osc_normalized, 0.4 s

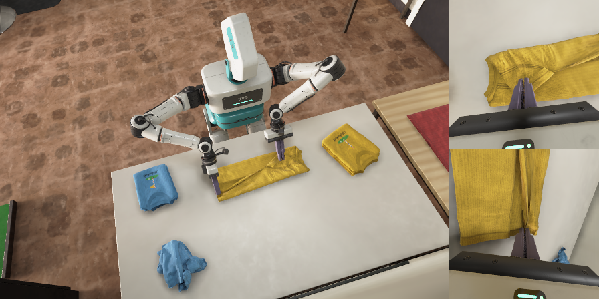R 495 -234 20, 58 0 -81, 81 1 58, 3. L 410 124 25, 50 1 -87, 2 -100 0, 3. Base. Camera 1015 -242 1344, -49 7 -87, 26 96 -7

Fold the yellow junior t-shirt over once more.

[0.000, 0.000, 0.000, 0.000, 0.000, 0.000, 0.98, 0.041, 0.001, 0.044, 0.000, 0.000, 0.000, 1.00, 0.000, 0.000, 0.000]
